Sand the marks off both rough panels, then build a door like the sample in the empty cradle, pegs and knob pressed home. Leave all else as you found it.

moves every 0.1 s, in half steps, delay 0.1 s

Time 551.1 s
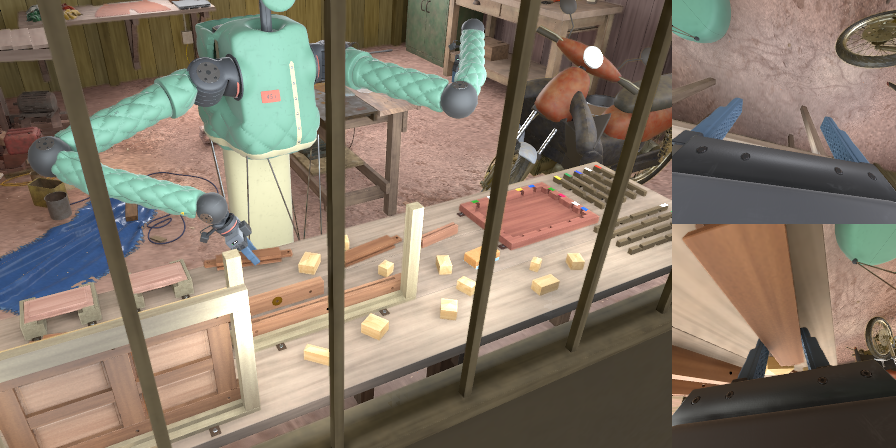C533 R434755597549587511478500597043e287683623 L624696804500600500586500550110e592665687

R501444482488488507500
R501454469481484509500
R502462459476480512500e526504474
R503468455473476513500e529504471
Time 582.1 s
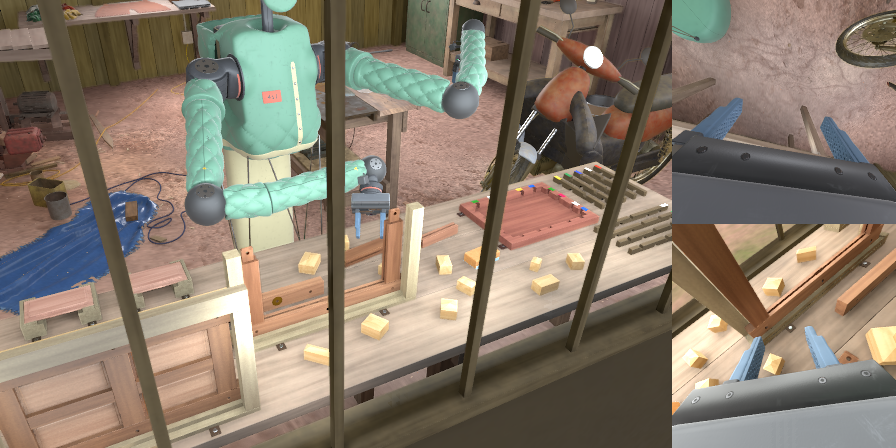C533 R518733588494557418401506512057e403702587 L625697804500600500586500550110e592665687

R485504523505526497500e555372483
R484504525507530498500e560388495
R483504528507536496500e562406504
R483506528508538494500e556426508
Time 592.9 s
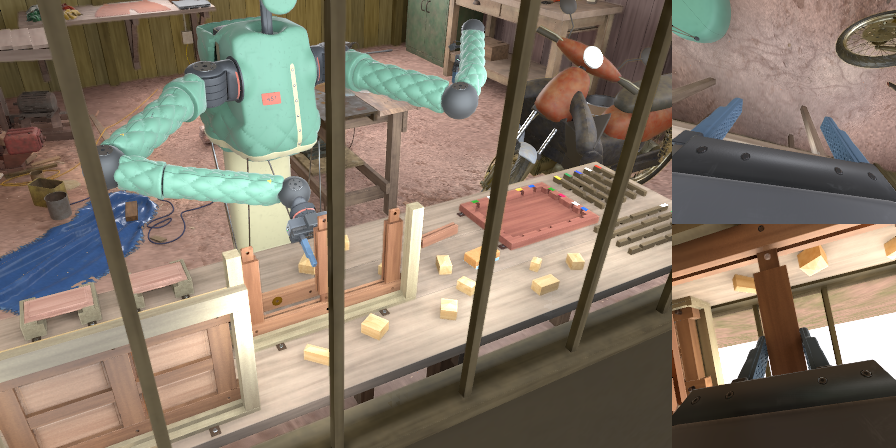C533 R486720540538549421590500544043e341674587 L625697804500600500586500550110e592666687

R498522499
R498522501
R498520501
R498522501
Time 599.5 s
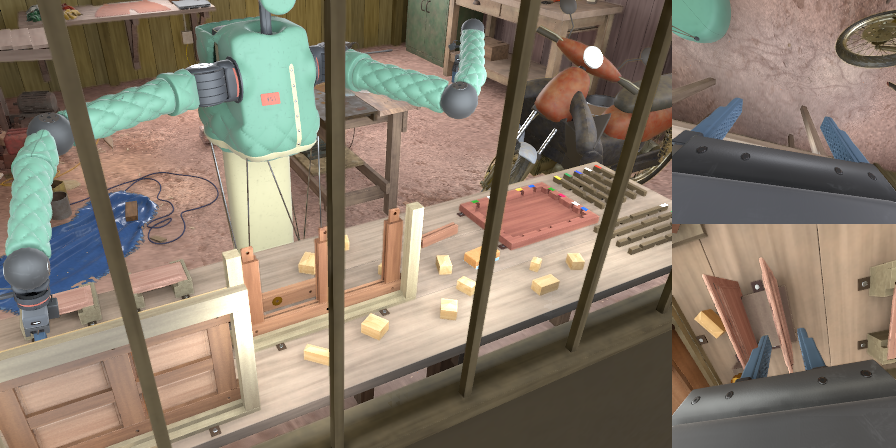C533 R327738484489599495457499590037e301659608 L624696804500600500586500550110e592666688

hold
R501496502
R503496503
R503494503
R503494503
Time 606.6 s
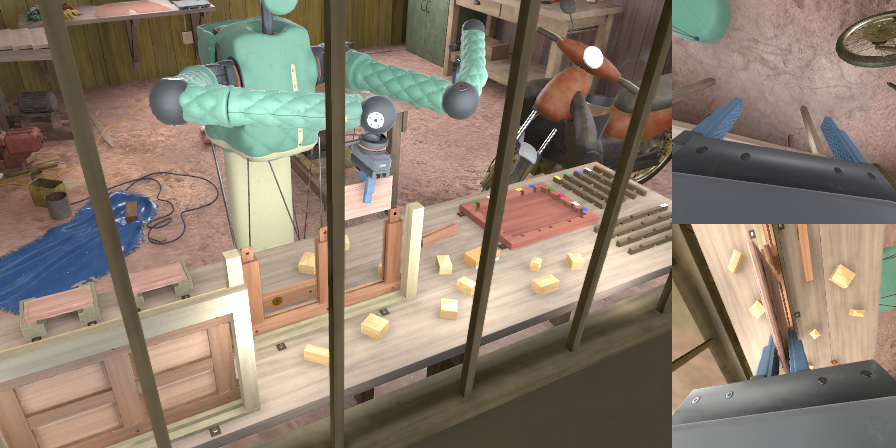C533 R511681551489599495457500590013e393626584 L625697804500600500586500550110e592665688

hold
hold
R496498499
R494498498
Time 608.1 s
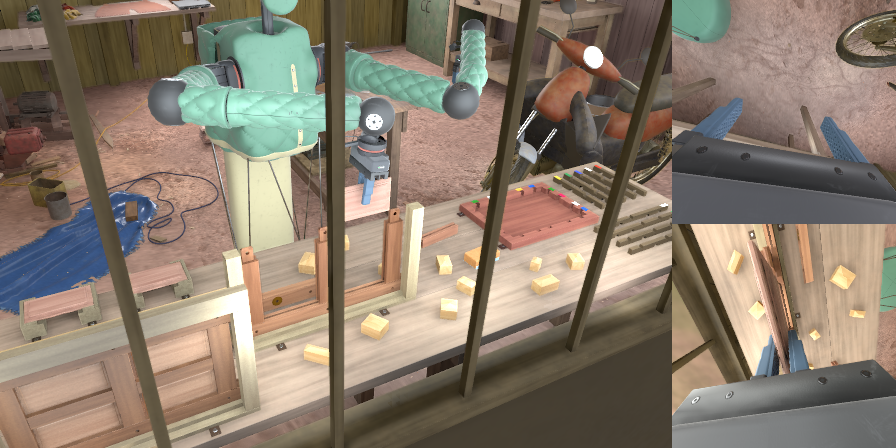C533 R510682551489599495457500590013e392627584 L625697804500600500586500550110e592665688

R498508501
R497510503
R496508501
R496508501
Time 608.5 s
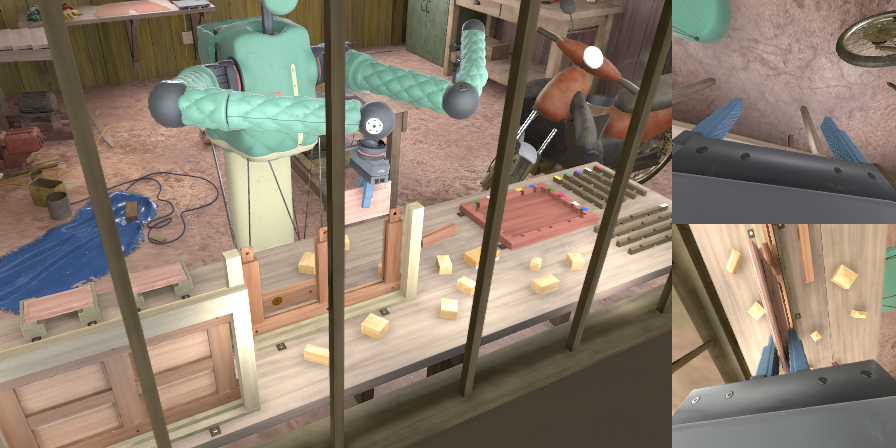C533 R510685551489599495457500590013e392628583 L625697804500600500586500550110e592665688

R498508501
R498508501
R498508501
R496508501
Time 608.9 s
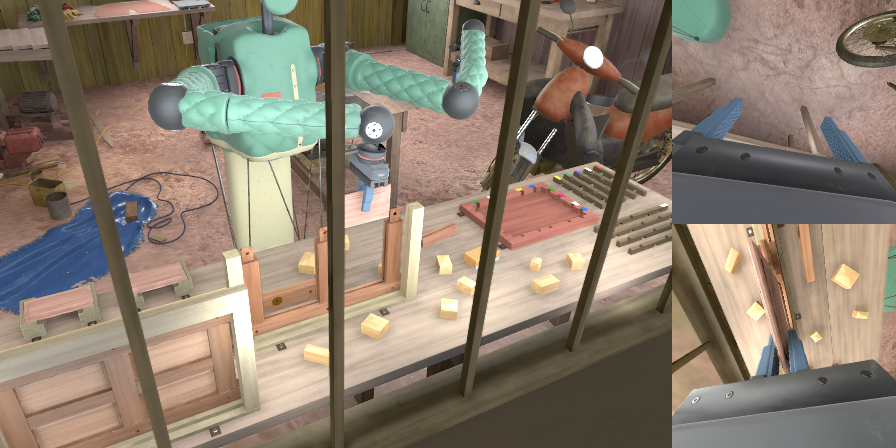C533 R510687551489599495457500590013e392630583 L625697804500600500586500550110e592665688

R496508501
R498508501
R498506501
R498506501
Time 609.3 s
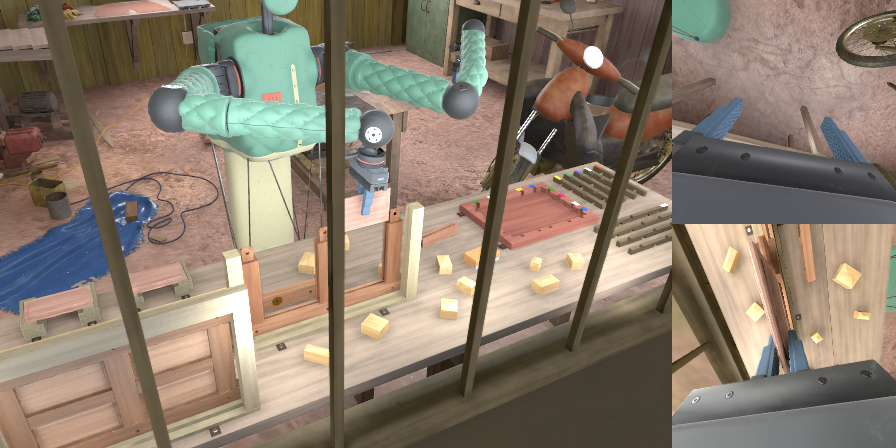C533 R510690551489599495457500590013e392631583 L625697804500600500586500550110e592665688

R498508501
R498508501
R496506501
R496502501
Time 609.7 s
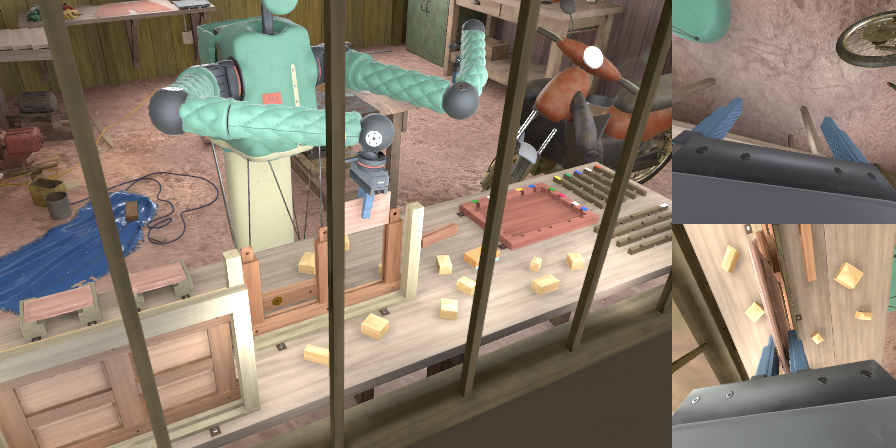C533 R510692551489599495457500590013e392632582 L625697804500600500586500550110e592665688

hold
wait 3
R497496503
R499496504
hold
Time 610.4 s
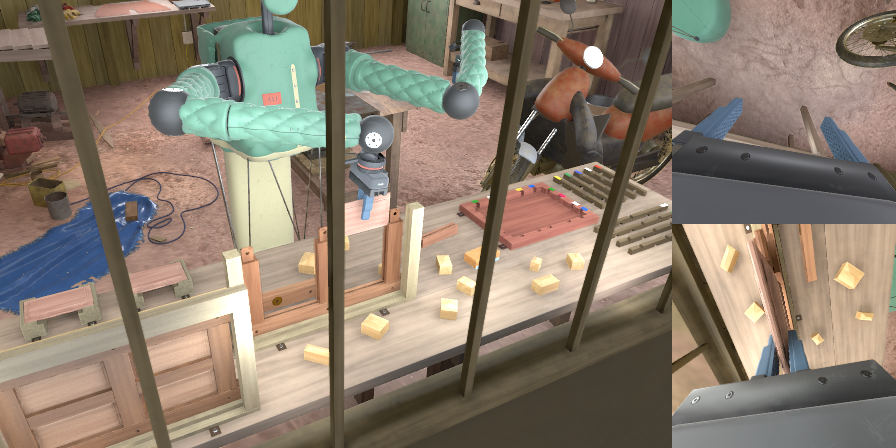C533 R510693551489599495457500590013e392633582 L625697804500600500586500550110e592665688

hold
hold
R495506503e515506500
R495518503e515512498
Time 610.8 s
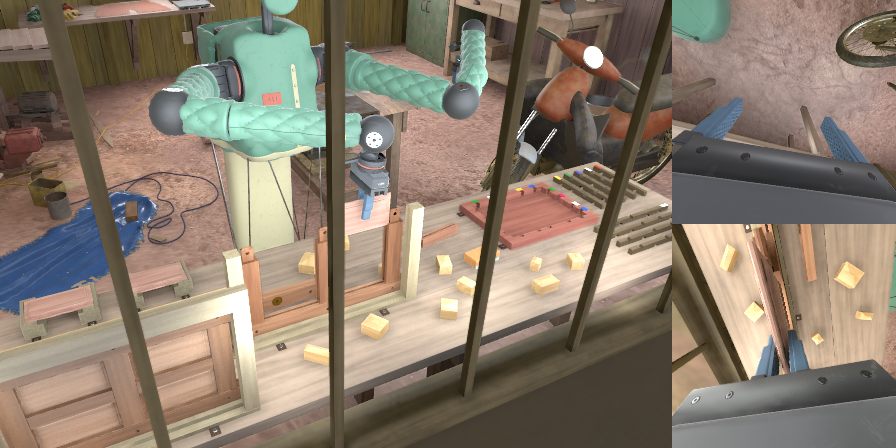C533 R511693551489599495457500590013e392633582 L625697804500600500586500550110e592665688

R498536501e520526495
R498554499e518534495
R498568499e516542494
R498570501e521544494
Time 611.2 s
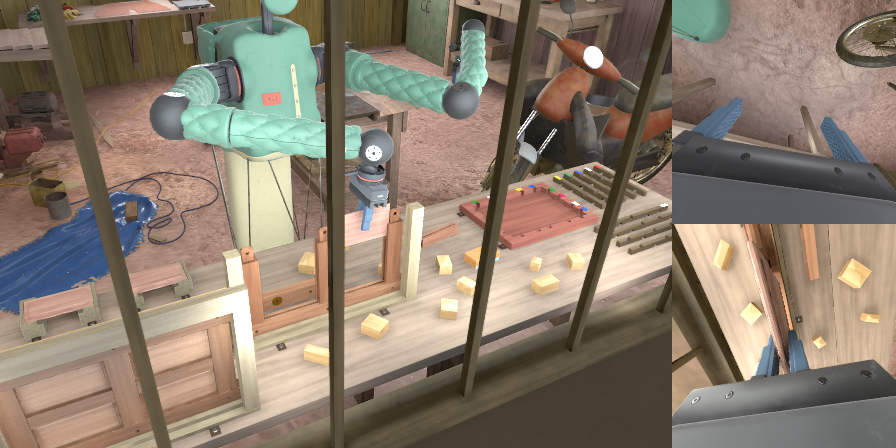C533 R510703551489599495457500590013e392636582 L625697804500600500586500550110e592665688

R498570501e518544495
R498568501e520542495
R496570501e520544495
R496570501e518544497
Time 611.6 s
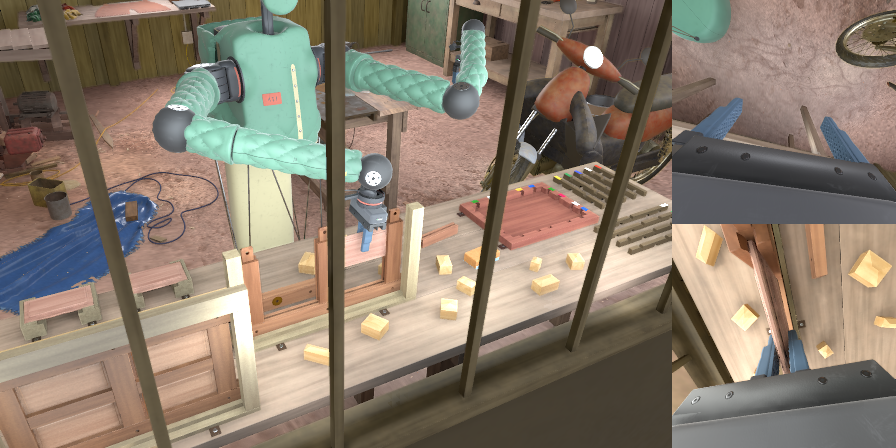C533 R511719551489599495457499590013e393643580 L625697804500600500586500550110e592665688

R498570501e520548497
R498564501e521546498
R498554501e519536499
R498544501e521532500
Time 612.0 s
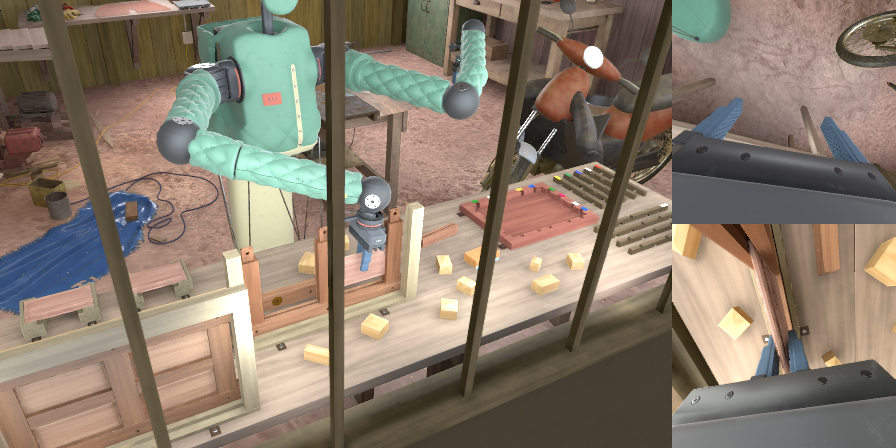C533 R510734551489599495457499590013e394651580 L625697804500600500586500550110e592665688

R498534501e523526500
R496528501
R498514501
R498512501
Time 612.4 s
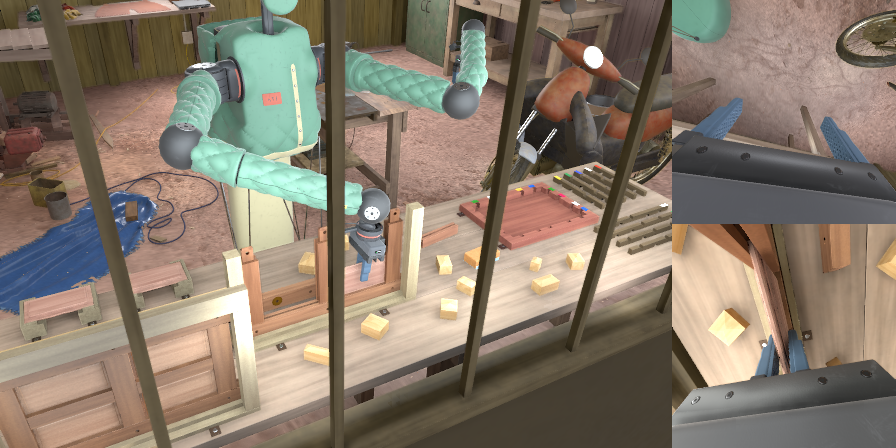C533 R511741551489599495457500590013e395655580 L625697804500600500586500550110e592665688

hold
R496512501500500500500
hold
hold
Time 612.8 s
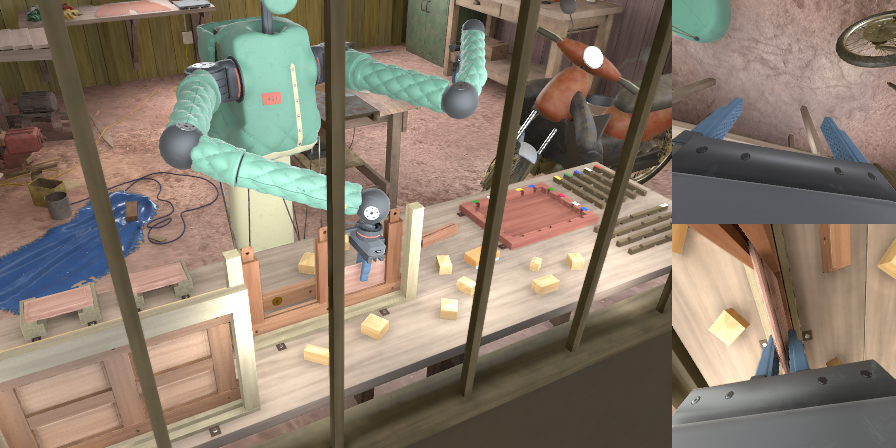C533 R511741551489599495457500590013e396655580 L625697804500600500586500550110e592665687

R496506501
R496502501500500500515
R496500501
hold
hold
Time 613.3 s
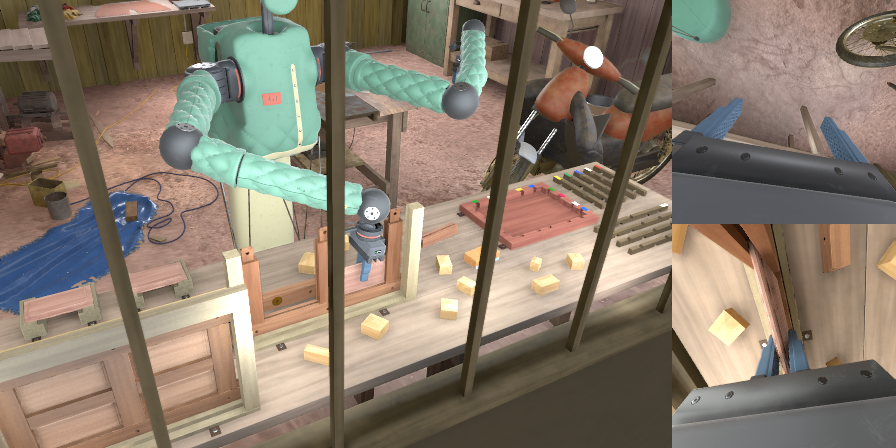C533 R511741551489599495457500590013e395655580 L625697804500600500586500550110e592666687

R497496503
hold
hold
hold
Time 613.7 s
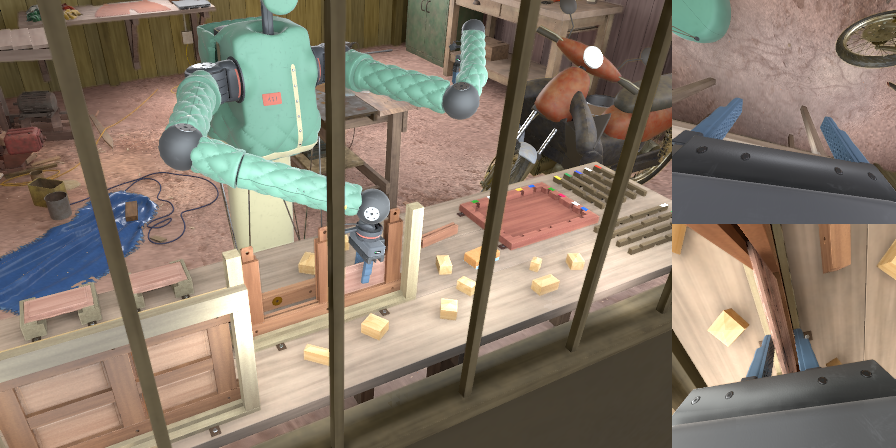C533 R510741551489599495457500590028e395655579 L625697804500600500586500550110e592665688

hold
R498484501
R498466501
R497442503
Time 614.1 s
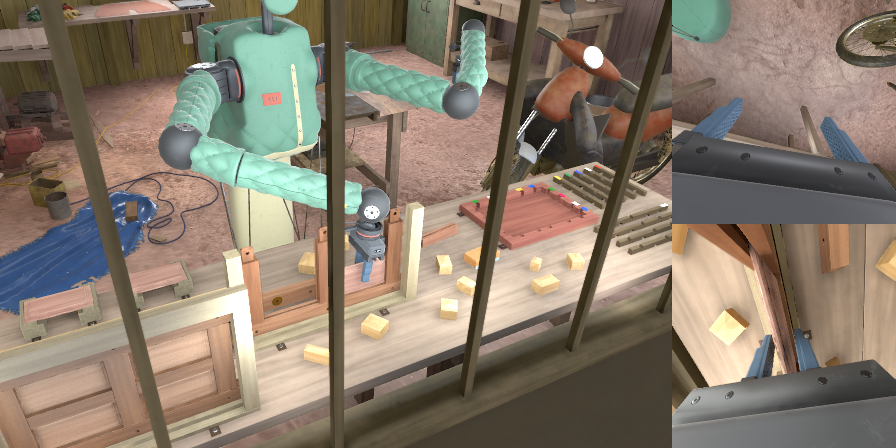C533 R510739551489599495457500590028e395655579 L625697804500600500586500550110e592665688

R493426508e508472502
R486420525e495464503
R476428541e485470502
R456448550e466482501
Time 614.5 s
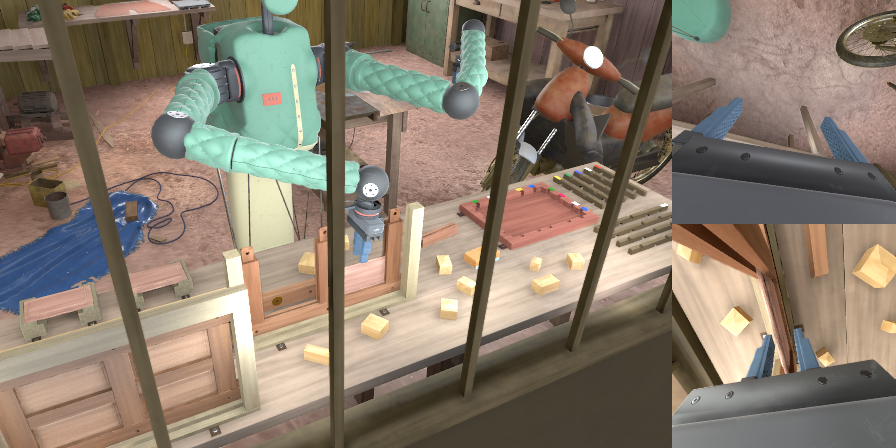C533 R509725555489599495457500590028e392647580 L625697804500600500586500550110e592665688

R438462548500500500509e448486501
R418478530e435494502
R403486511e422500504
R395494496e415510506
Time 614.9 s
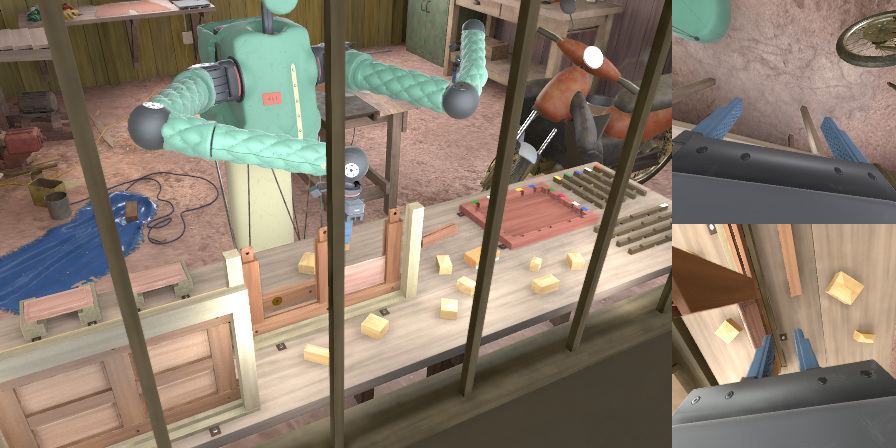C533 R494718563489599494457501590028e378642580 L625697804500600500586500550110e592665688

R395496488e418510509
R395496480e417508513
R399496476e423512515
R398498470e424514517
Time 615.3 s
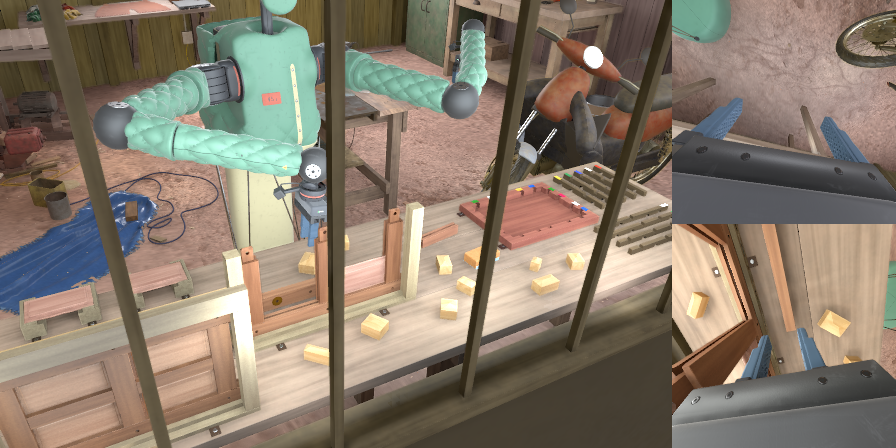C533 R472717560490599495457500590037e356642583 L625697804500600500586500550110e592665688

R398500466e430512519
R401502462e431512521
R404500459e437514521
R403500453e444514521
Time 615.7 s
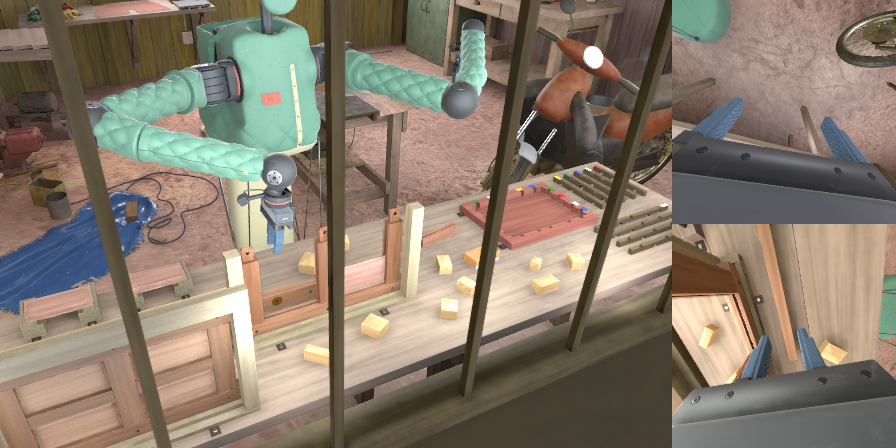C533 R451718552489599495457500590037e337644589 L625697804500600500586500550110e592665688

R406502450e453514519
R407504448e455514520
R409504446e461516518
R414504444e468512516
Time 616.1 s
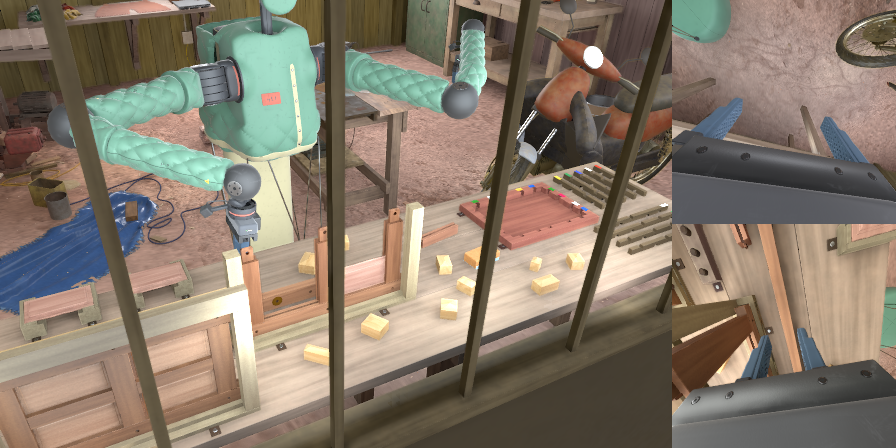C533 R430719540489599495457500590037e323647595 L624697804500600500586500550110e592666688

R415506442e475510514
R416506440
R417506440
R416508438
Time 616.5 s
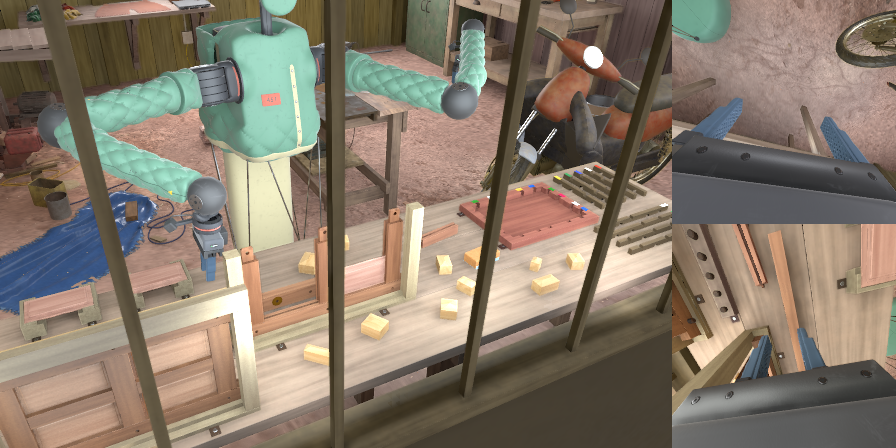C533 R412721527489599495457500590037e314649600 L624696804500600500586500550110e592666688

R419508436e493506504
R419508435e498504501
R421508437e506504495
R421512437
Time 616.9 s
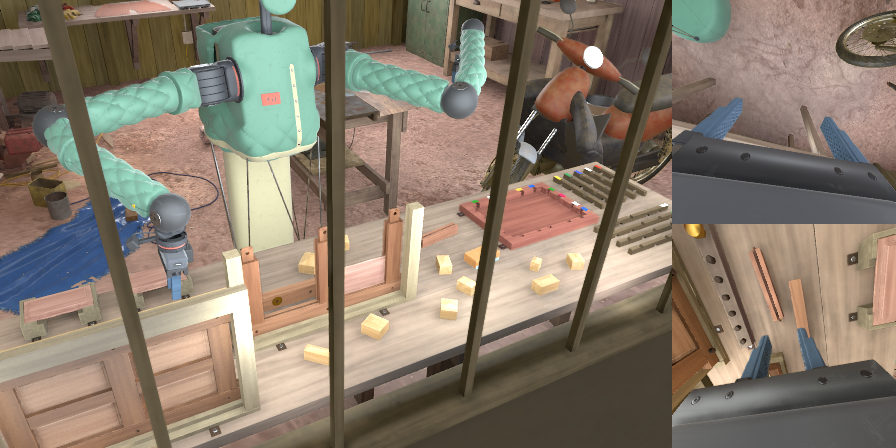C533 R394723512490599495457500590037e309651602 L624696804500600500586500550110e592666687

R423510436
R422512438
R421514437
R422514438e526504483
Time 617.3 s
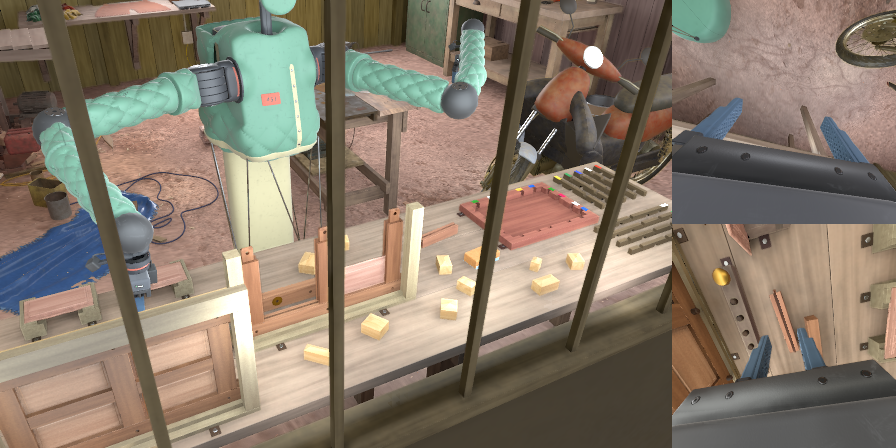C533 R376727498489599495457500590037e308653603 L624696804500600500586500550110e592666688

R420514439
R422512439
R419516441
R421516443
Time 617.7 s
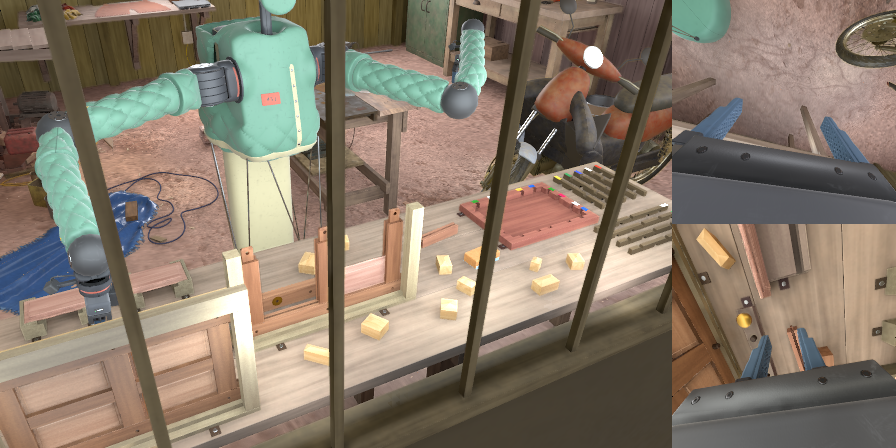C533 R359731484490599495457500590037e311655601 L624696804500600500586500550110e592666688

R418516445e548516470
R420518452e554514466
R429514456
R448510470
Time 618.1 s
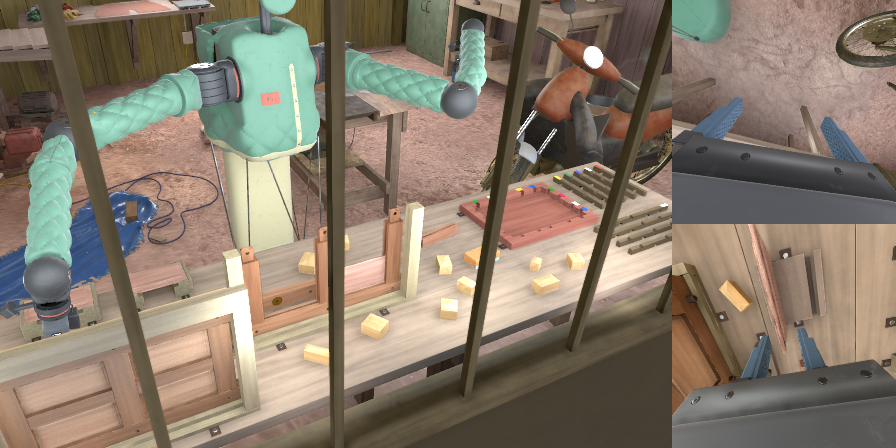C533 R341736471490599495457500590037e317658597 L624696804500600500586500550110e592665688

R466504482
R485500494
R498496501
hold
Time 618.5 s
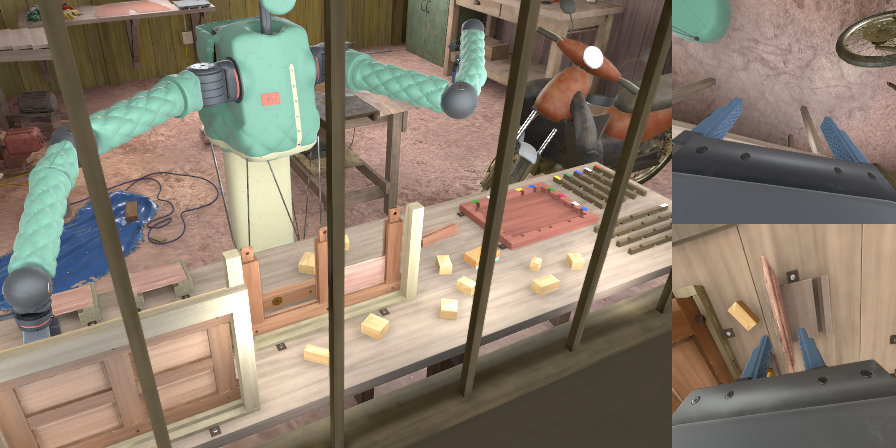C533 R335738467489599495457500590037e321660595 L624696804500600500586500550110e592666688

hold
hold
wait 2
R505494506
hold
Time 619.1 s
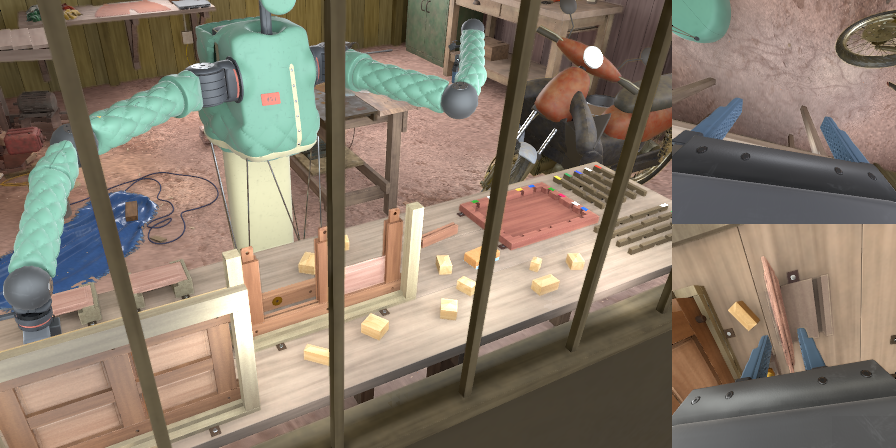C533 R335738467489599495457500590037e321660595 L624696804500600500586500550110e592666688

hold
hold
R499504502
R499514502
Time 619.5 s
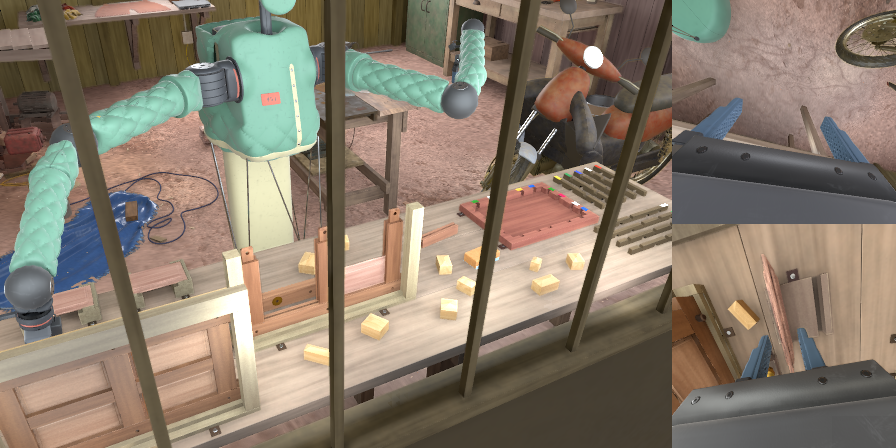C533 R335738468489599495457500590037e321660595 L624696804500600500586500550110e592666688

R498526501
R497536503
R495540503
R496534501
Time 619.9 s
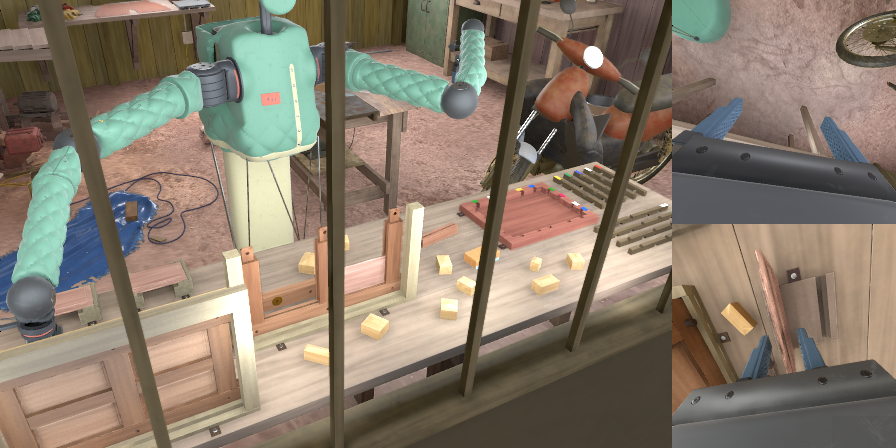C533 R334745467489599495457500590037e322663594 L624696804500600500586500550110e592666688

R498526501
R501514504
R501504504
hold
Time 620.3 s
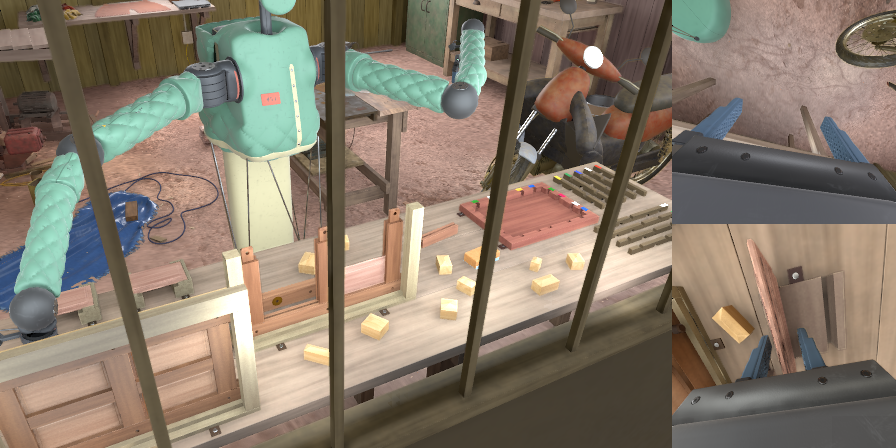C533 R334751467489599495457500590037e324667593 L624696804500600500586500550110e592666688

hold
R499494504500500500463
hold
hold
hold
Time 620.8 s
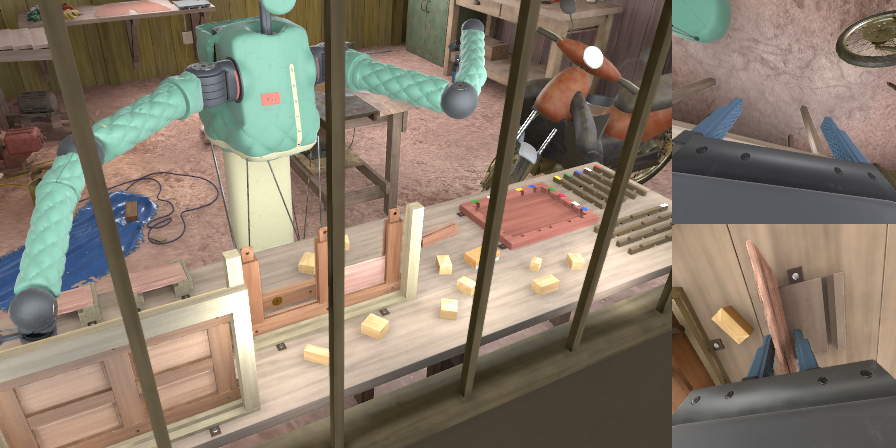C533 R334751467489599495457500590016e324667593 L624696804500600500586500550110e592666688

hold
hold
R501484504
R503472505e521494492
R506452508e514482494
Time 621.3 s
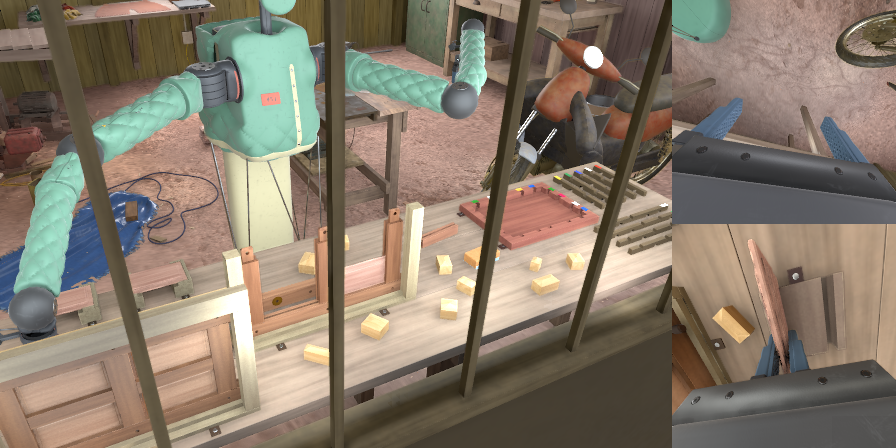C533 R334750467489599495457500590013e324667593 L624696804500600500586500550110e592666688

R514434510
R526424518
R540426526
R555434539
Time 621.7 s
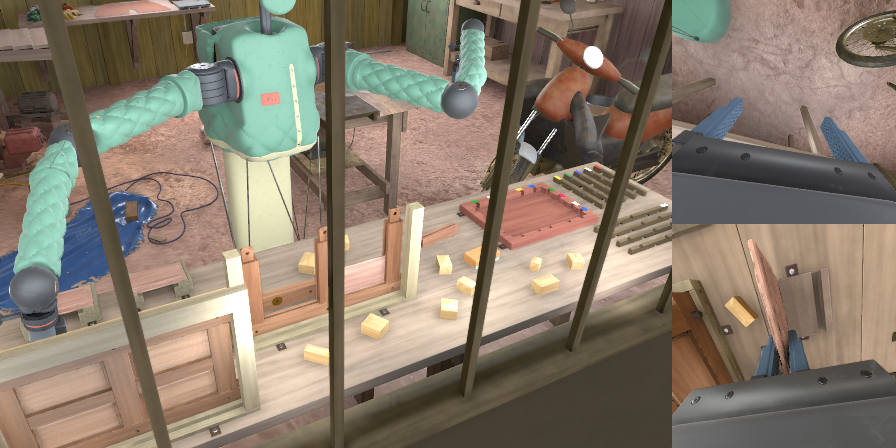C533 R338737469489599495457500590013e320660595 L624696804500600500586500550110e592665688

R571438548e490472507
R578444552
R586446556
R584452556
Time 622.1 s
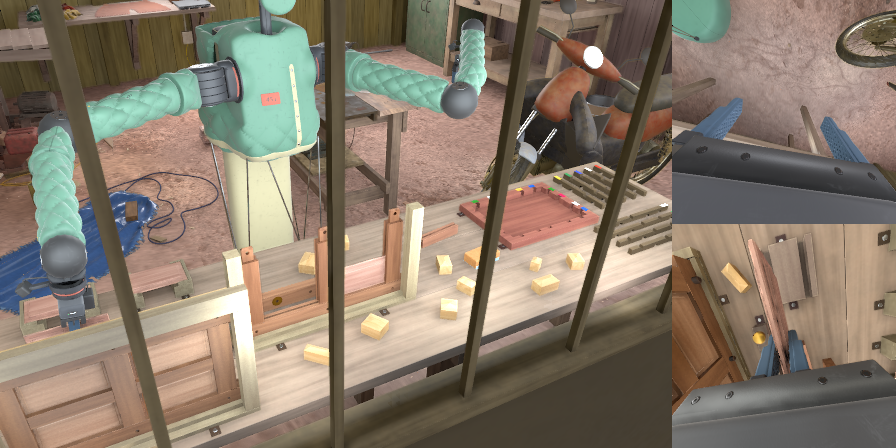C533 R353725479489599494457500590013e313654600 L624696804500600500586500550110e592666688

R584450556e507484496
R586452556e512478495
R587452557
R587454557
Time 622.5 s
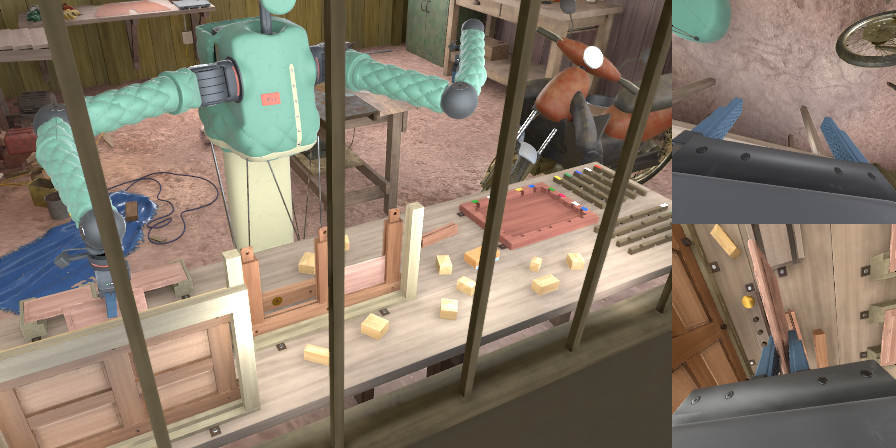C533 R371715490489599494457500590013e310650602 L624696804500600500586500550110e592666688

R588454555
R586456555e527482485
R586456555e532478482
R590454556e537480480
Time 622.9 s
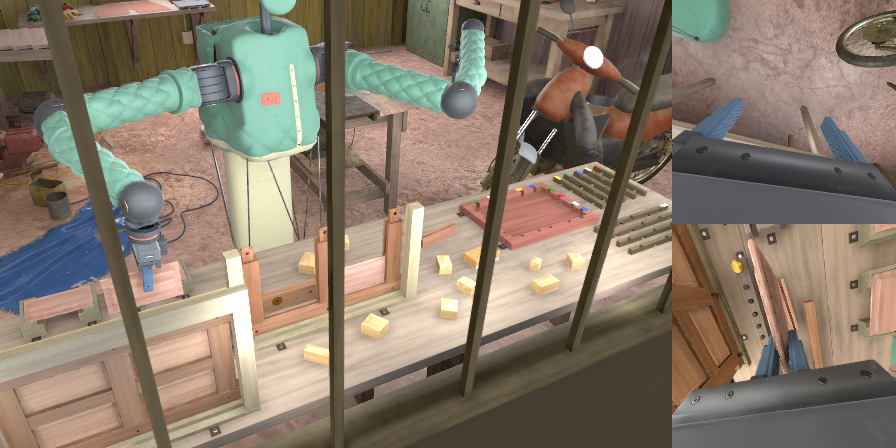C533 R389706502489599495457500590013e311647601 L624696804500600500586500550110e592666688

R589456553e542482477
R591456554
R589456553
R589456551
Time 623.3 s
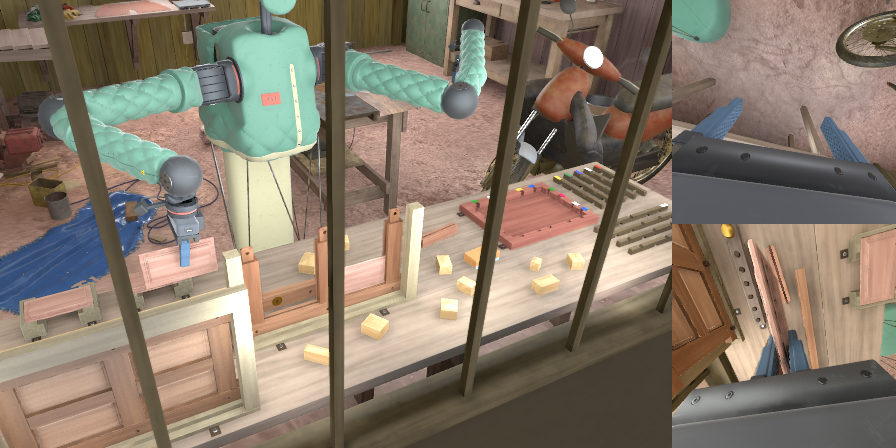C533 R409698513489599495457500590013e316642599 L624696804500600500586500550110e592666688

R589458551e558476473
R590458549e559470476
R592454548
R589458545
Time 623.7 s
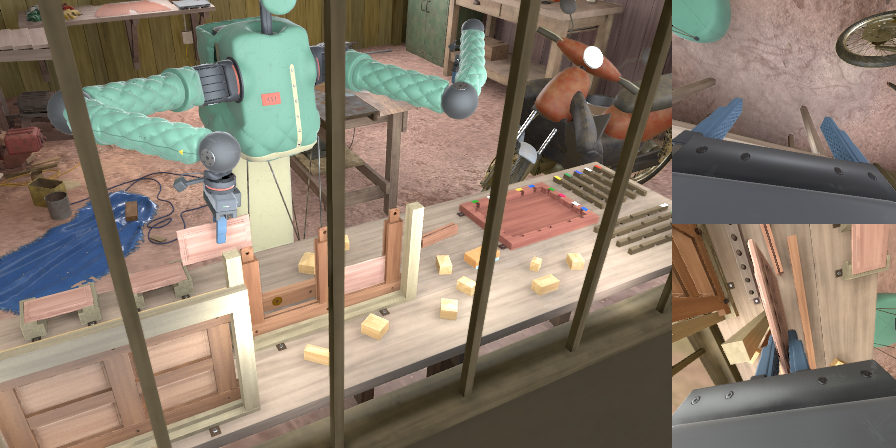C533 R428689523489599495457500590013e325637595 L624696804500600500586500550110e592666688

R591458544500498500500e572480473
R593460540e581474474
R594460534e586472475
R592464521e591482475
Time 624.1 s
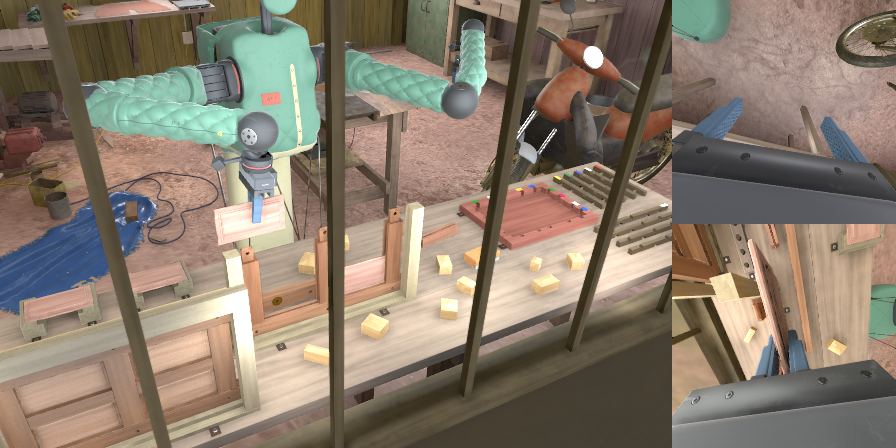C533 R449681532489599495456500590013e338632591 L624697804500600500586500550110e592665688

R581474507e586490477
R562492493e577496481
R540506485e561502485
R517512486
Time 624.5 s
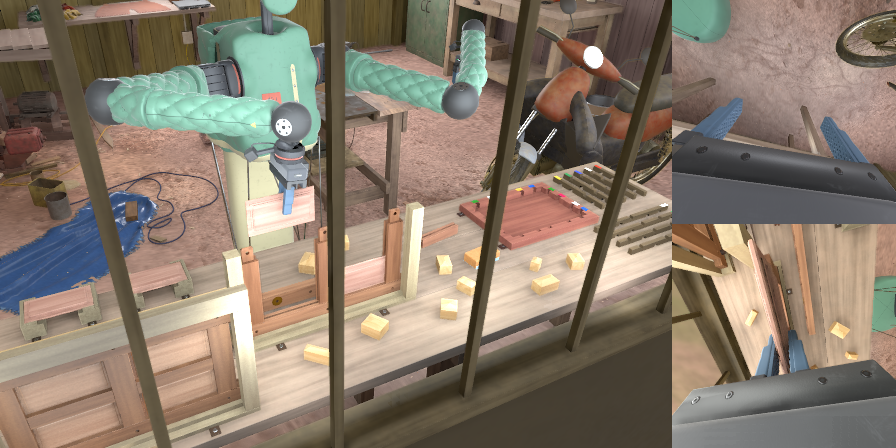C533 R465678532489599495456500590013e353628587 L625697804500600500586500550110e592666688

R505510491
hold
hold
R498496501
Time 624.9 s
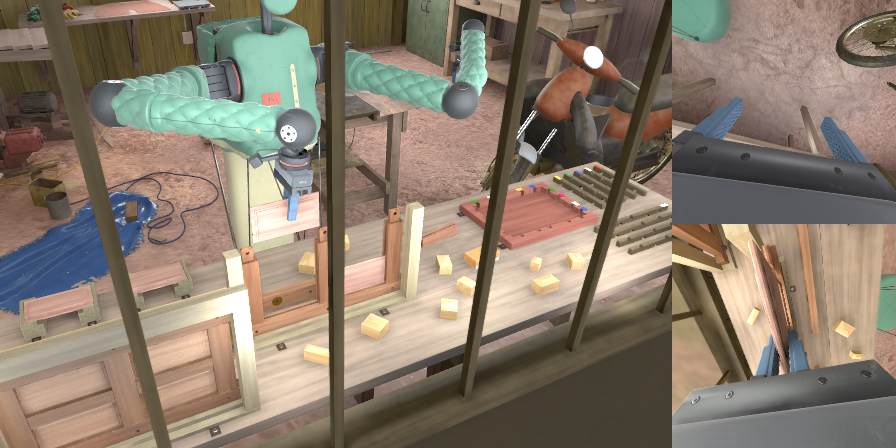C533 R466680530489599495456500590013e356629586 L625697804500600500586500550110e592665688

hold
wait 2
R496498501
R494498500
hold
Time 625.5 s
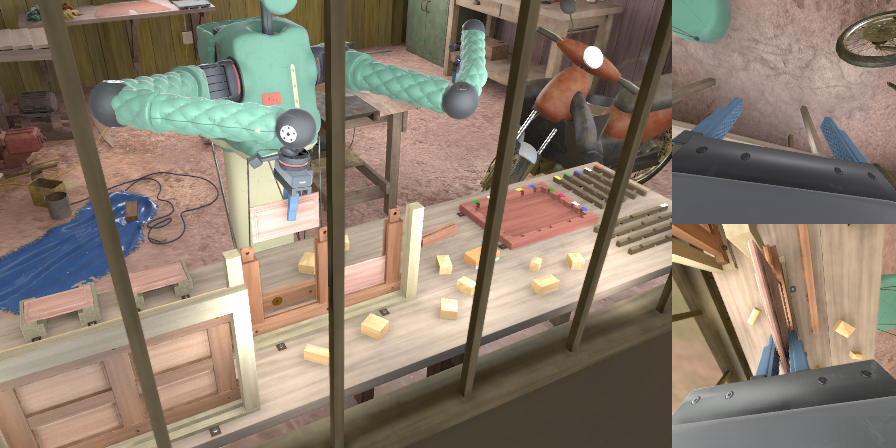C533 R466680530489599495456500590013e356629586 L625697804500600500586500550110e592665688

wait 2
R498498501
R499500502
R499502504
R499504504
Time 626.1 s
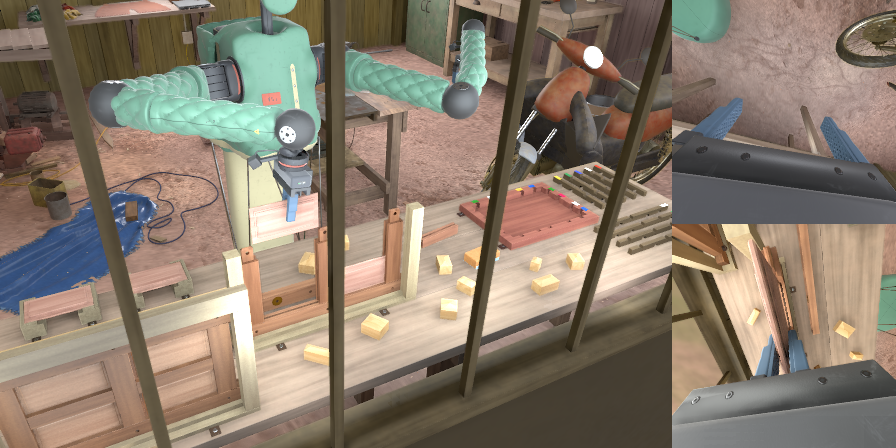C533 R466681530489599495456500590013e356629586 L625697804500600500586500550110e592665688

R498506501
R498508501
R498508501
R498508501
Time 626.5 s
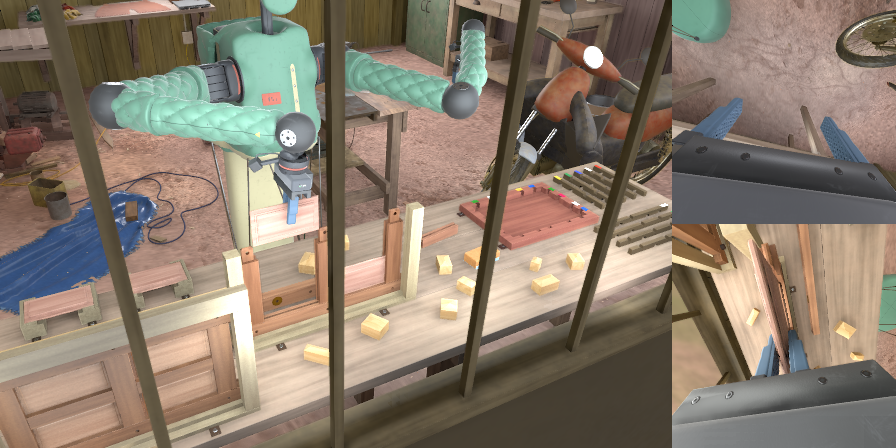C533 R466683530489599495456500590013e356630586 L625697804500600500586500550110e592665688

R498508501
R498508501
R498508501
R497508503
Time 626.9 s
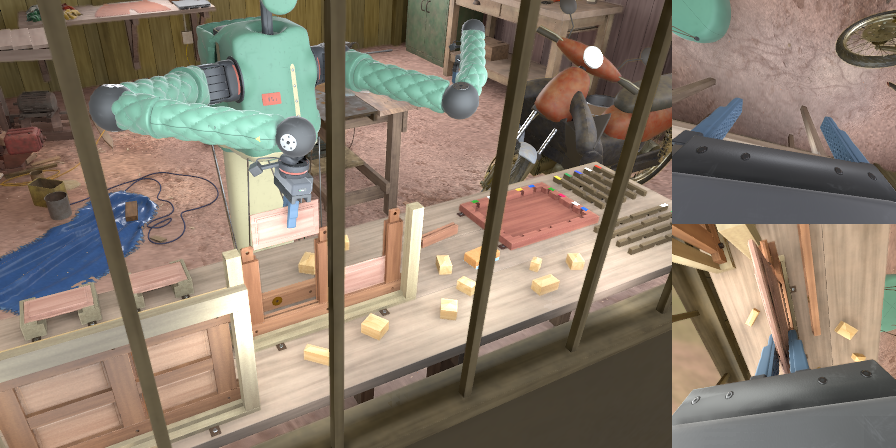C533 R466685530489599495456500590013e356631585 L625697804500600500586500550110e592665688

R497508503
R498508501
R498508501
R499508502
